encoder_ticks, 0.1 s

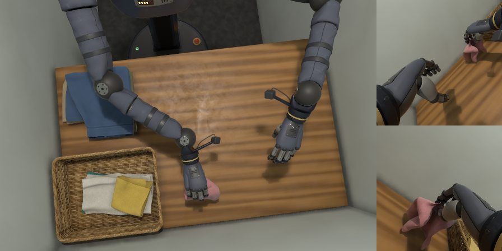R joints 64 -3 -76 50 -12 -46 81, 768 82 147, 59 7 -80, 80 9 60, 6, tips 14 39 123, 21 60 125, 4 62 126, -13 55 121, -28 56 109. L joints 69 68 -68 95 79 -38 4, 636 338 238, 29 -12 -95, -88 36 -31, 69, tips 15 -5 124, 21 -89 125, 4 -89 125, -13 -89 122, -28 -91 109. Torso joints 722. Base. Camera 617 47 1169, -9 1 -100, 13 99 0
2771,2009,1189,2620,1908,1530,2969,6,14,39,123,21,60,125,4,62,126,-13,55,121,-28,56,109,2833,2823,1272,3124,2949,1618,2094,69,15,-5,124,21,-89,125,4,-89,125,-13,-89,122,-28,-91,109,722,0,0,2048

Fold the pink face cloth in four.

2782,1988,1143,2550,1834,1570,3077,0,17,52,118,21,50,122,4,56,124,-13,55,121,-28,56,109,2835,2823,1273,3125,2949,1616,2095,70,15,-5,124,21,-89,125,4,-89,125,-13,-89,122,-28,-91,108,721,0,0,2048
